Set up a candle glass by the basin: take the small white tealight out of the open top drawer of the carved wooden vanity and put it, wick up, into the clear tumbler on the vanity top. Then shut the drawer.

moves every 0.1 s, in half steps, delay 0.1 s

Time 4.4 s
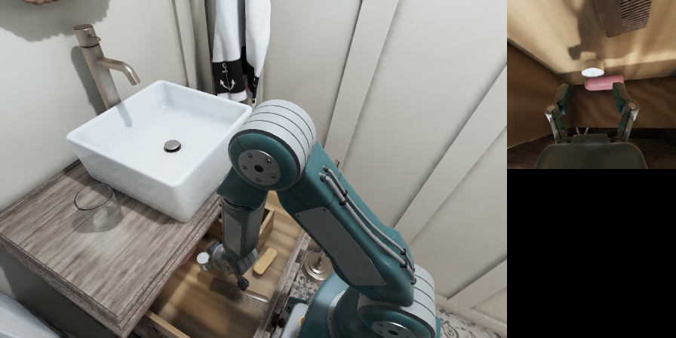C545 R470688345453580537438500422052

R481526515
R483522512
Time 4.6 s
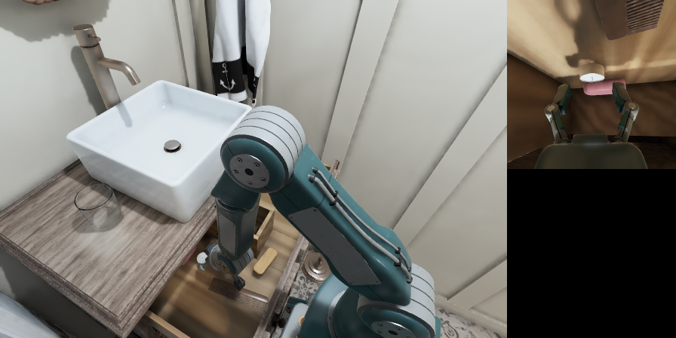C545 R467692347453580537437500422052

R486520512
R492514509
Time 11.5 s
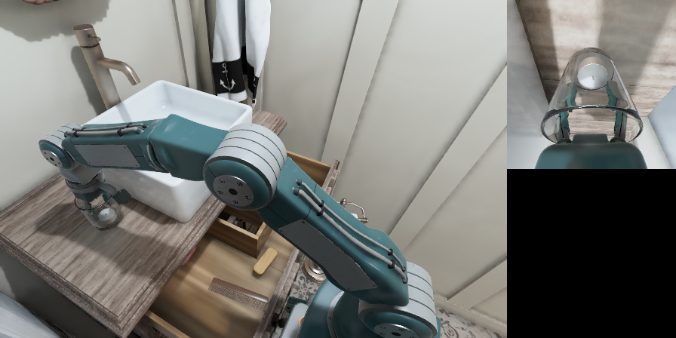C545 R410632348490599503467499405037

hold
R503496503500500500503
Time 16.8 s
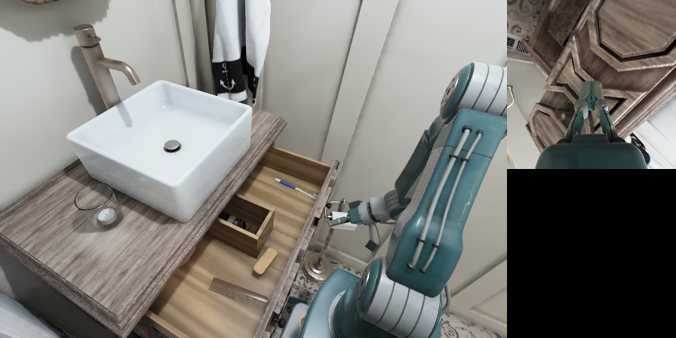C545 R566679371427566518433434467000

R499516513504508501500
hold
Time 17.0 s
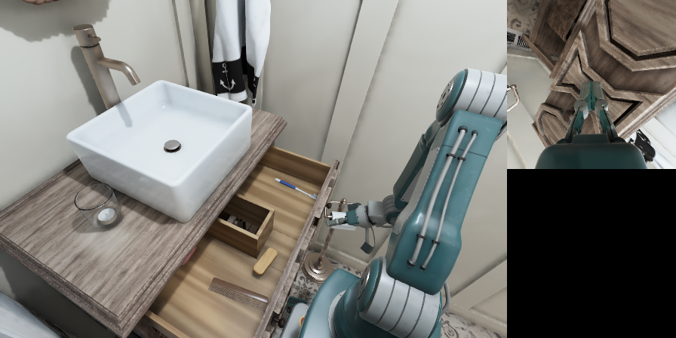C545 R566682373427564523432434469000

hold
hold
hold
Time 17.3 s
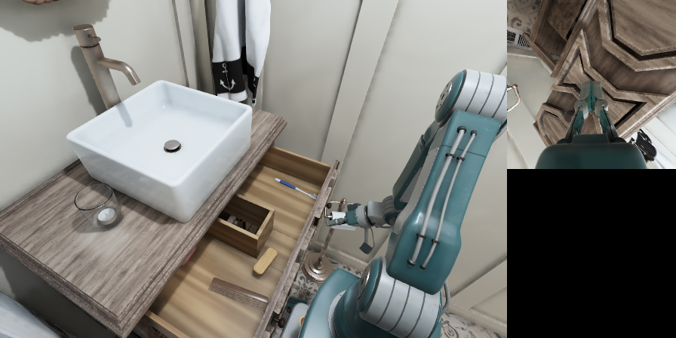C545 R566682374427565523432434469000

R499498499
R496498499
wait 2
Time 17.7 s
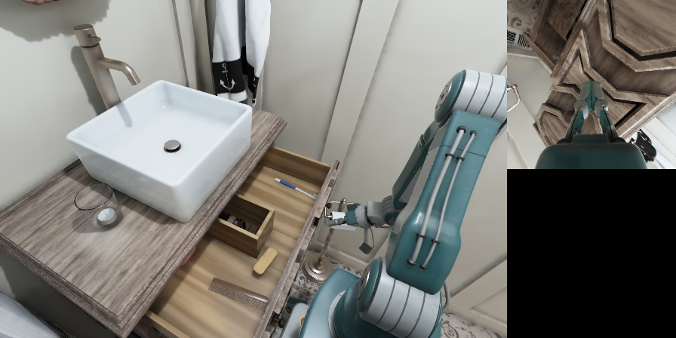C545 R565682374427565523432434469000

hold
R485498505
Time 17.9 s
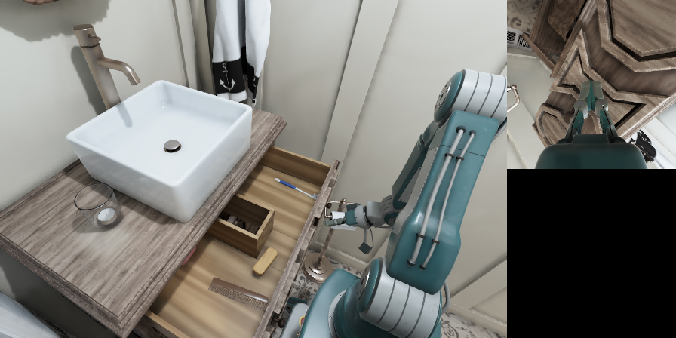C545 R565682374427565523432434469000

R471498511
R462498514
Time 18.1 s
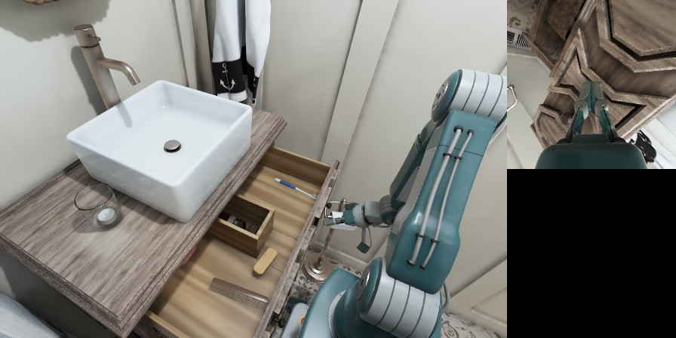C545 R563682375427565523432434469000

R458498518
R441498527500500503500
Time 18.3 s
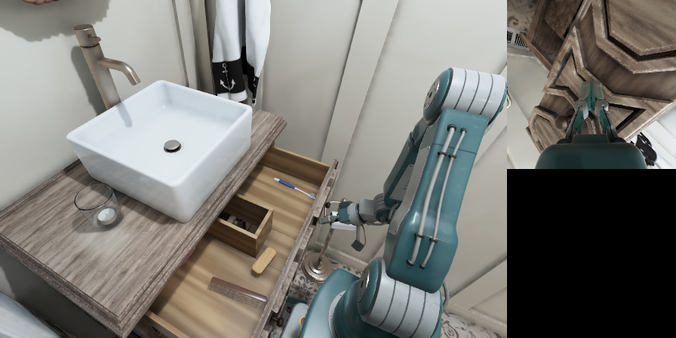C545 R560682376427565523431434469000

R428498536
R416498542500500500500
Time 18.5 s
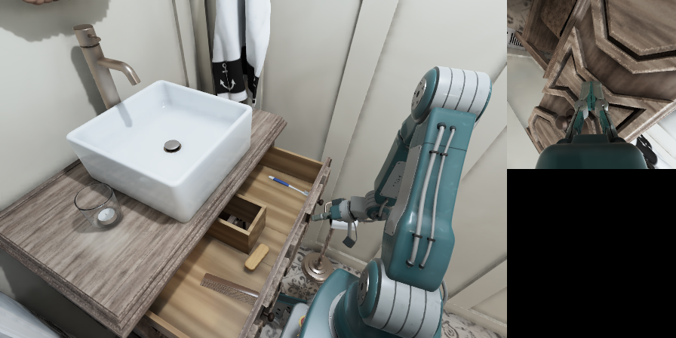C545 R553682380427564523432433469000

R411498545
R409498547
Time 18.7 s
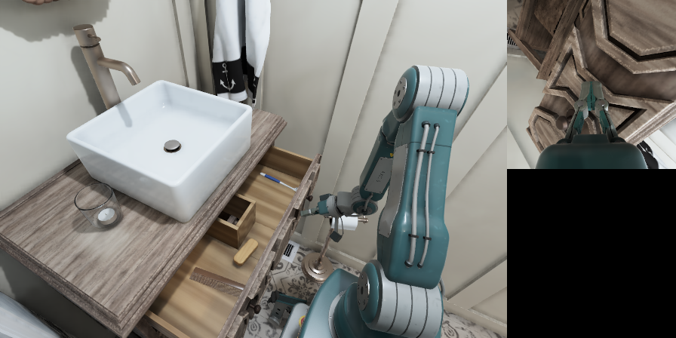C545 R543683384427564523432434469000

R409498547
R411498545
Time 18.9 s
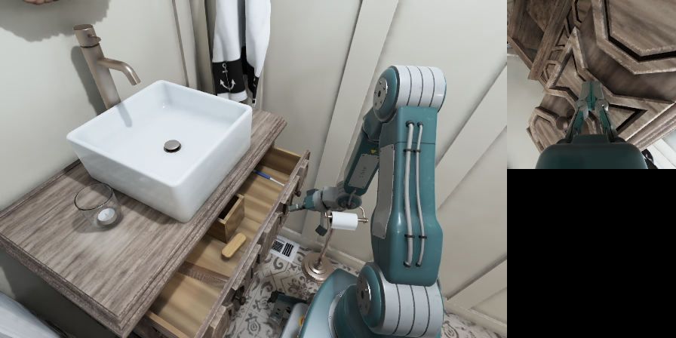C545 R533683390427564523432434469000

R411498545
R411498545
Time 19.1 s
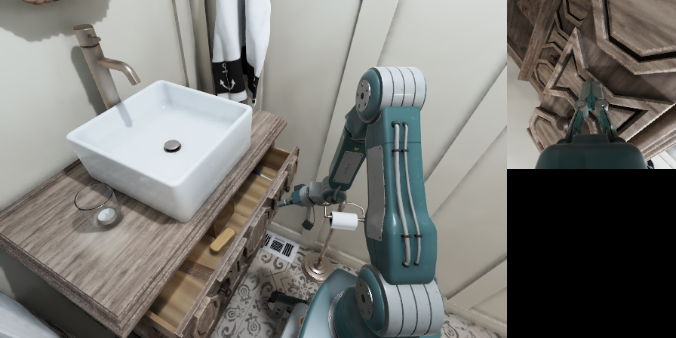C545 R524683395427564523432433469000

R415496544
R426496538
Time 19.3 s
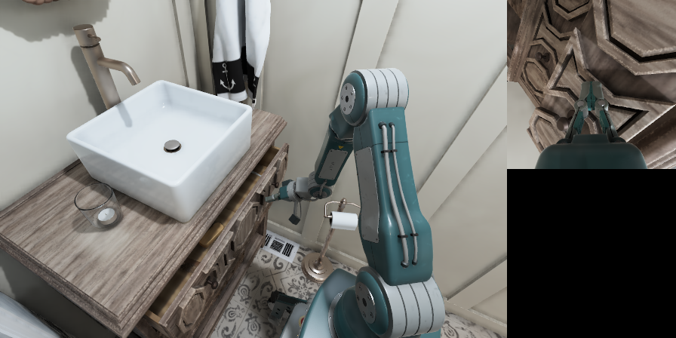C545 R514683399427564523432433469000

R440496532
R460496522
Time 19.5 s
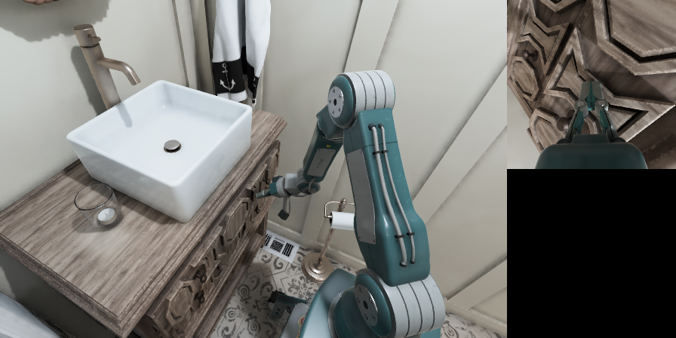C545 R507683403427564523432433469000

R474496514
R482496510
